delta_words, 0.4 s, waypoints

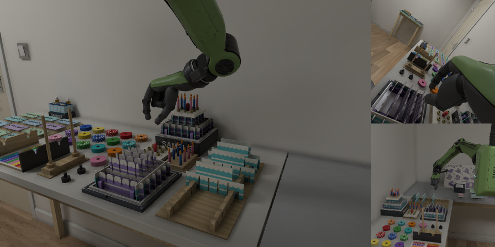R -70 174 609, -27 95 15, -82 -30 49, 0, tips 19 43 123, 20 71 126, 6 41 65, -10 38 60. Base. Camera 367, 0 29 96, 100 0 0

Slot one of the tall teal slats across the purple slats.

R right 27 down 23 away 1 tipnear 6 cw 16 tipright 2t496498500i495490499m501503508r500503506 B500500500
